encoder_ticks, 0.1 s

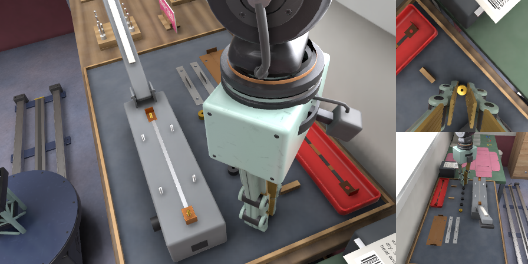R joints 41 55 89 0 36 10, 686 -573 821, 0 0 -100, -78 -63 0, 17. Torso joints 150. Camera 562 -781 1245, 16 67 -72, 94 -34 -11
2516,2674,3061,2047,2457,2162,17,150

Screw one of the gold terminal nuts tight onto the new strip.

2516,2669,3062,2047,2462,2148,0,150
